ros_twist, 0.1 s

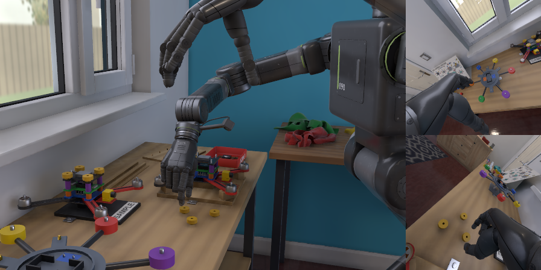R 470 -5 804, 0 0 -100, 34 94 -1, 24, tips 16 20 125, 15 73 125, 6 44 74, -10 40 66, -21 39 60. L 450 386 1136, 0 0 -100, -100 0 0, 96, tips 15 12 123, 21 -106 124, 4 -106 125, -13 -107 122, -28 -104 102. Camera 509 978 1194, -8 -97 -23, -100 8 2

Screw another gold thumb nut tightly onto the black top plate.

right_twist: {linear: {x: 0.003, y: 0.000, z: -0.030}, angular: {x: 0.00, y: 0.00, z: 0.00}}
right_gripper: {position: 0.020}
right_thumb: {thumb_x: 0.001, thumb_y: 0.039, thumb_z: -0.010}
right_index: {index_x: 0.000, index_y: -0.026, index_z: -0.010}
right_middle: {middle_x: 0.000, middle_y: 0.000, middle_z: 0.000}
right_ring: {ring_x: 0.000, ring_y: 0.000, ring_z: 0.000}
right_little: {little_x: 0.000, little_y: 0.000, little_z: 0.000}
left_twist: {linear: {x: 0.000, y: 0.000, z: 0.000}, angular: {x: 0.00, y: 0.00, z: 0.00}}
left_gripper: {position: 0.096}
left_thumb: {thumb_x: 0.000, thumb_y: 0.000, thumb_z: 0.000}
left_index: {index_x: 0.000, index_y: 0.000, index_z: 0.000}
left_middle: {middle_x: 0.000, middle_y: 0.000, middle_z: 0.000}
left_ring: {ring_x: 0.000, ring_y: 0.000, ring_z: 0.000}
left_little: {little_x: 0.000, little_y: 0.000, little_z: 0.000}
